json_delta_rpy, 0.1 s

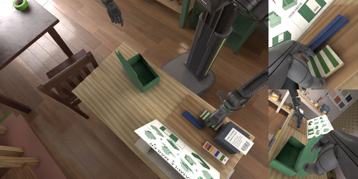R 467 -182 299, 1 24 -97, 5 97 24, 19, tips 13 18 104, 13 61 106, 5 36 62, -8 34 56, -18 33 50. L 312 479 19, 3 1 -100, -98 -19 -3, 51, tips 12 -8 105, 20 -71 106, 6 -71 105, -9 -33 51, -18 -33 47. Base. Camera 703 516 1071, -11 -38 -92, -85 52 -11

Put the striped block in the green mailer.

{"left": {"position": {"x": 0.0, "y": 0.0, "z": 0.4}, "grip": 0.44, "thumb": {"thumb_x": 0.5, "thumb_y": -1.0, "thumb_z": 0.0}, "ring": {"ring_x": 0.0, "ring_y": -0.9, "ring_z": -1.1}}}
